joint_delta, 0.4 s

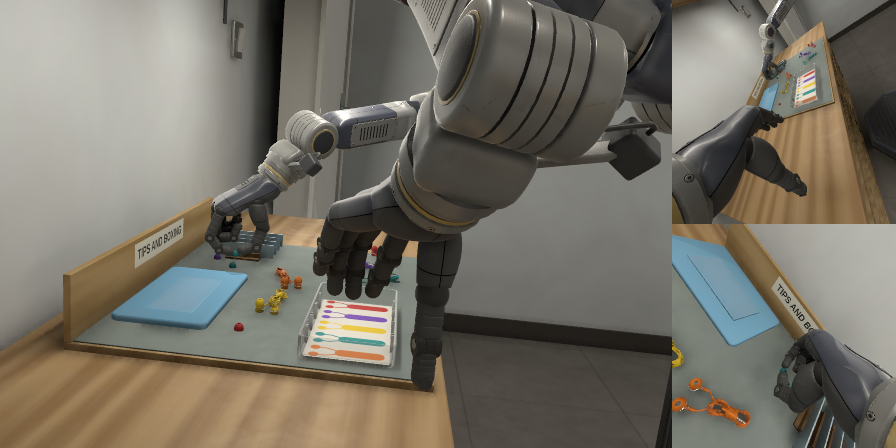R joints 38 77 -97 79 63 -43 25, 611 -125 37, 4 2 -100, 90 43 5, 0, tips 17 34 107, 19 56 108, 7 44 71, -10 41 63, -22 40 57. L joints 15 107 113 91 -95 -115 -165, 350 393 145, 8 -18 -98, -40 89 -20, 96, tips 15 12 123, 21 -106 124, 4 -106 125, -13 -107 122, -28 -104 102. Torso joints 508. Base. Camera 352 852 313, 10 -97 -21, -99 -11 8

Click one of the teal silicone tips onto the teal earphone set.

R679507446746483496479499t500502499i500499499m500500500r500500500l500500500 L500499501499501501501500 B500500500
